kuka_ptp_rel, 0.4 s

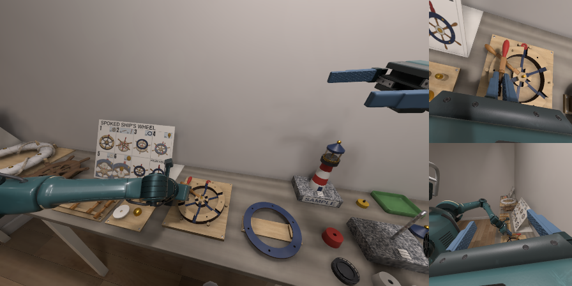R joints 48 46 14 108 -54 86 -26, 373 -246 486, 19 98 -7, 97 -18 13, 110. L joints 82 42 -102 116 -141 63 77, 503 114 78, 60 -15 -79, -22 -97 1, 10. Torso joints 382. Base. Camera 119 -2 526, 86 -2 -51, -2 -100 0

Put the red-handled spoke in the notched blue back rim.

R: PTP_REL {A1 0.19, A2 0.04, A3 -0.14, A4 0.02, A5 -0.01, A6 -0.07, A7 0.11}
L: PTP_REL {A1 -0.56, A2 -14.15, A3 0.80, A4 -15.56, A5 3.37, A6 -2.18, A7 -1.73}
L: GRIP(0.0)
